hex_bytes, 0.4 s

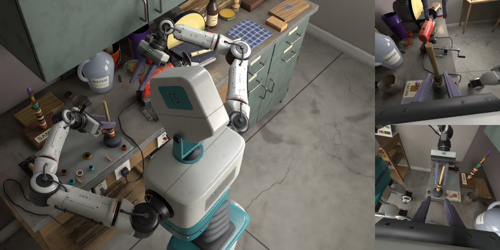R -178 1179 1160, -46 74 -48, -73 0 69, 44. L -296 1290 1051, 45 71 55, 78 0 -63, 38. Base. Camera 1436, 2 78 63, 100 -2 0

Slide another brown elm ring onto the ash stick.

800800800800800800A7E76B7FB739800800800B47800800800
